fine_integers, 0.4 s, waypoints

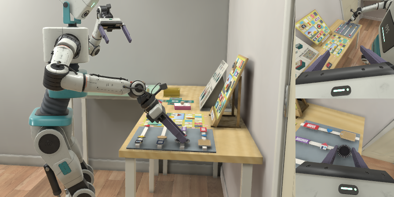R 487 -554 839, 68 -13 -72, -19 -98 0, 58. L 316 153 1198, 27 -71 -65, -94 -33 -2, 128. Base. Camera 110 -1852 1236, 18 97 -18, 98 -18 0
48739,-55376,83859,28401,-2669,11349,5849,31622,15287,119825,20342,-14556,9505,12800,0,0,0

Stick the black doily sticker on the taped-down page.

51429,-40157,86480,28394,-2656,11353,4347,31615,15306,119828,20338,-14555,9508,12800,-16,2,0
